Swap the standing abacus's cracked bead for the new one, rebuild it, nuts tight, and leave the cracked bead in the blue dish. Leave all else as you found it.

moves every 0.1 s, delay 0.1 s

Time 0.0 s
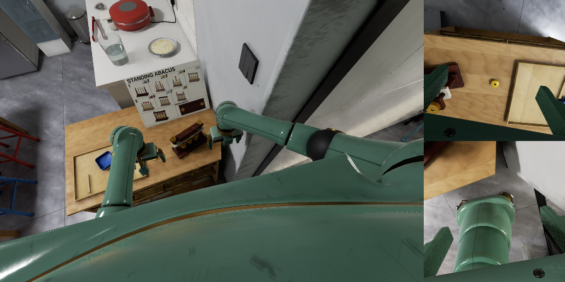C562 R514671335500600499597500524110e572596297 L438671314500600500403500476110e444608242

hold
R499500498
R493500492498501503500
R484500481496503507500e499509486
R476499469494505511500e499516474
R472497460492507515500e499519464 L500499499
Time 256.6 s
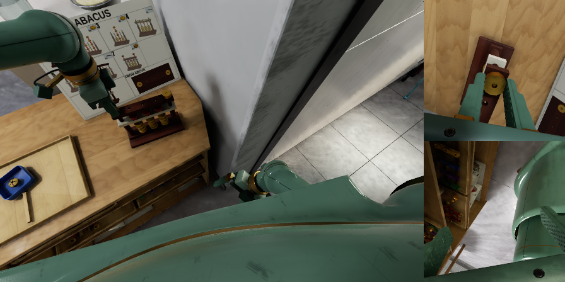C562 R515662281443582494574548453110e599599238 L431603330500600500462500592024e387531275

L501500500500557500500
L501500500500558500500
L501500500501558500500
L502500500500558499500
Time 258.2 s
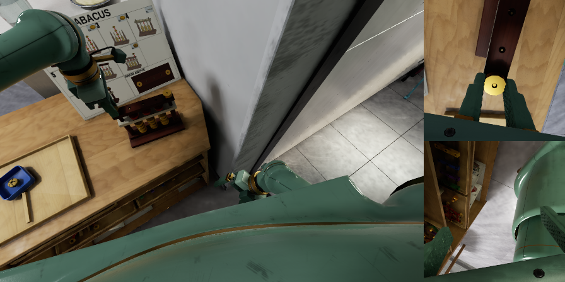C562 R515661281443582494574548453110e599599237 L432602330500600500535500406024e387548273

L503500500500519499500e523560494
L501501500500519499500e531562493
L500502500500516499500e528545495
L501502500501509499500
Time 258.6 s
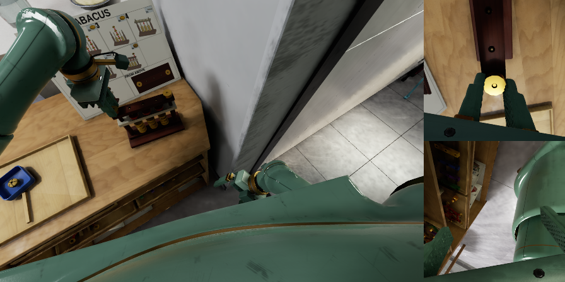C562 R515662281443582494574548453110e599599237 L432602330500600500507500400024e395567271

hold
L502501500500500500500
hold
L503500500500500500514
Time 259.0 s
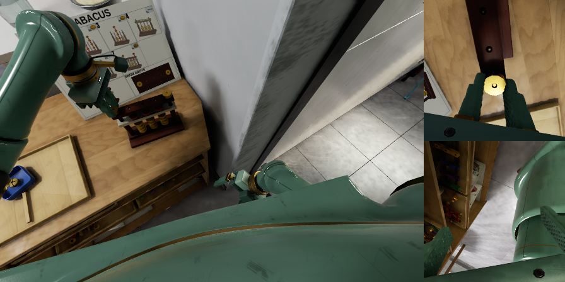C562 R515661281443582494574548453110e599599238 L431603330500600500502500400024e399573270

hold
hold
hold
L500500499500499500500
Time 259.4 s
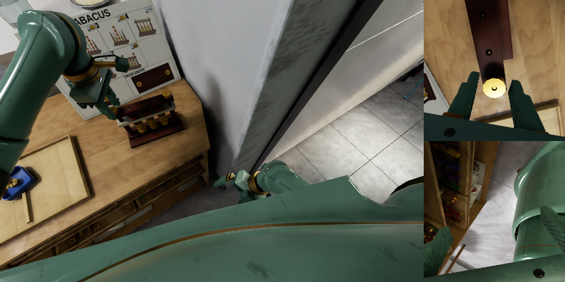C562 R515662281443582494574548453110e599599237 L432603330500600500502500400038e399573270

L500500499500484500500
L500500499500463500500
L500499500500449500500e492490501
L499499500500446500500
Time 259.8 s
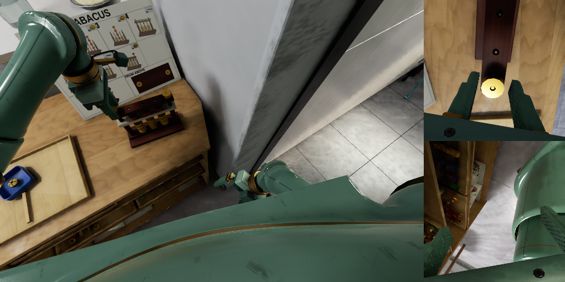C562 R515662281443582494574548453110e599598237 L432603330500600500536500407038e397571270

L500499500500447500500
L500499500500446500500
L500499500500445500500e493489500
L500499499500445500500
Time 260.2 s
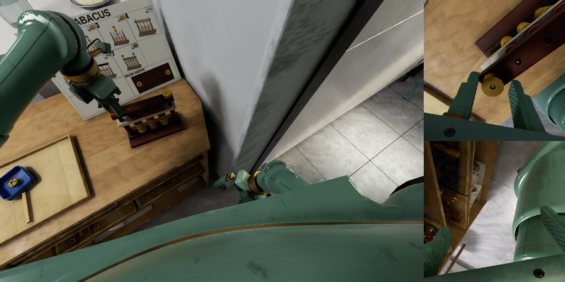C562 R515661281443582494574548453110e599598237 L432603330500600500591500459038e394566271

L499499499500446500500
L499500500500447500500
L500500500500446499500
L500499500500446500500e496492500
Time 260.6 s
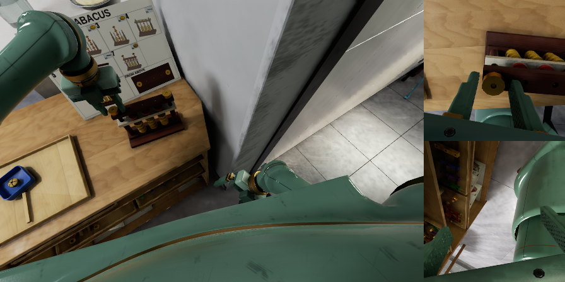C562 R515662281443582494574548453110e599598237 L432603330500600500593500536038e391561271

L500499499500447500500
L501499499500446500500
L500499500500446500500
L499499500500446500500
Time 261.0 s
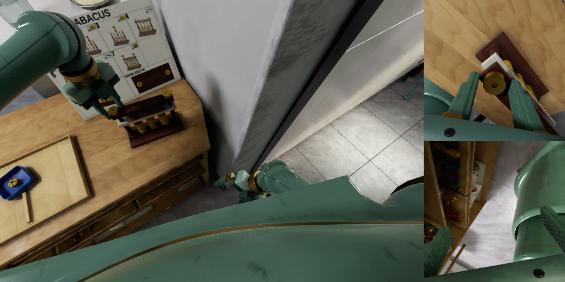C562 R515662281443582494574548453110e599599237 L432603330500600500541500591038e389557271

L499500500500446500500
L500500500500446499500
L500499500500446499500
L500499499500446500500e498492501
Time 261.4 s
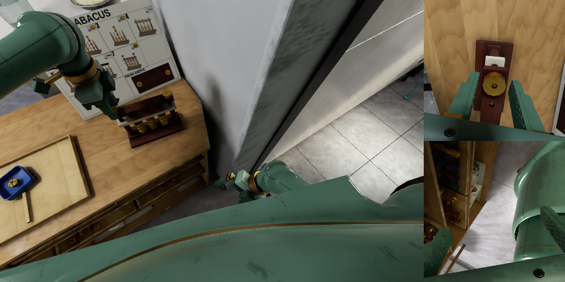C562 R515662281443582494574548453110e599599237 L431603330500600501464500593038e388552272

L500499499499446500500
L500499500499446500500
L499499500500447500500
L500500499500447500500
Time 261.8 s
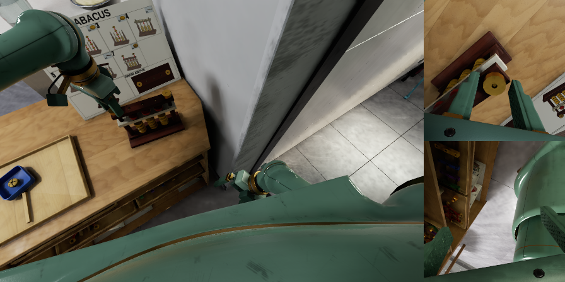C562 R515662281443582494574548453110e599599237 L431603330500600500409500541038e387548272

L500500499500446499500
L500500500500445499500
L500499500500446500500
L500499500500446500500
